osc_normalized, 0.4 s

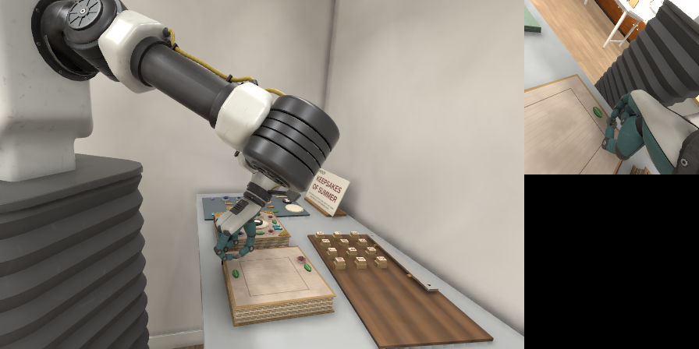R 167 -345 60, 0 0 -100, -79 61 0, 10, tips 17 29 107, 18 63 108, 6 45 62, -10 43 56, -22 42 51. Base. Camera -375 -548 398, 94 26 -23, 28 -96 5

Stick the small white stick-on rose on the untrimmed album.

[0.009, -0.004, -0.026, -0.014, 0.009, -0.001, 1.00, 0.000, 0.000, 0.000, 0.000, 0.000, 0.000, 0.000, 0.000, 0.000, 0.000, 0.000, 0.000, 0.000, 0.000, 0.000, 0.000, 0.000, 0.000]
